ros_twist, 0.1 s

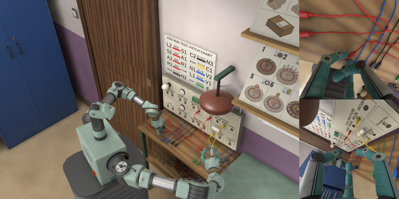R 579 -234 210, 55 84 0, 0 0 -100, 39, tips 0 -28 146, 24 14 146, -24 14 147. L 513 197 35, 24 -9 -97, 91 -34 26, 19, tips 0 -28 101, 11 -5 146, -12 -5 146. Base. Camera -242 -1092 1551, 36 69 -63, 85 -51 -7

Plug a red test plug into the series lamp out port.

right_twist: {linear: {x: 0.000, y: 0.000, z: 0.000}, angular: {x: 0.00, y: 0.00, z: 0.00}}
right_gripper: {position: 0.040}
right_thumb: {thumb_x: 0.000, thumb_y: 0.000, thumb_z: 0.000}
right_index: {index_x: 0.000, index_y: 0.000, index_z: 0.000}
right_middle: {middle_x: 0.000, middle_y: 0.000, middle_z: 0.000}
left_twist: {linear: {x: 0.051, y: -0.105, z: 0.001}, angular: {x: 0.01, y: -0.03, z: 1.14}}
left_gripper: {position: 0.004}
left_thumb: {thumb_x: 0.000, thumb_y: 0.000, thumb_z: 0.000}
left_index: {index_x: 0.000, index_y: 0.000, index_z: 0.000}
left_middle: {middle_x: 0.000, middle_y: 0.000, middle_z: 0.000}
cmd_vel: {linear: {x: 0.000, y: 0.000}, angular: {z: 0.00}}
